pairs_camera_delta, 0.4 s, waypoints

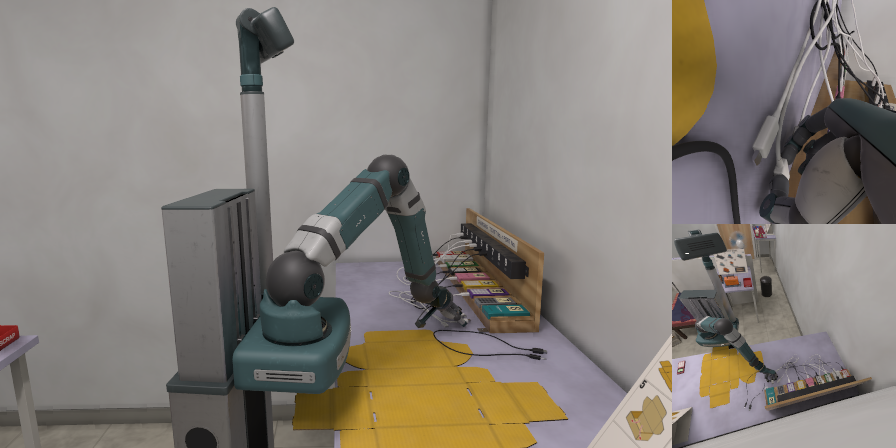R 387 295 1385, 76 63 13, 0 -21 98, 4, tips 18 33 106, 20 60 107, 7 44 70. Base. Camera 580, -3 -98 -20

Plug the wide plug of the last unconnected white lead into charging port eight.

position x=-1 y=-9 z=-2 rotation rx=+0.0 ry=-0.1 rz=+0.1 grip=-4 thumb thumb_x=+2 thumb_y=+19 thumb_z=-10 index index_x=+2 index_y=-18 index_z=-11 middle middle_x=+0 middle_y=+0 middle_z=-4 | base forward=+0 left=+0 turn_left=+0.0
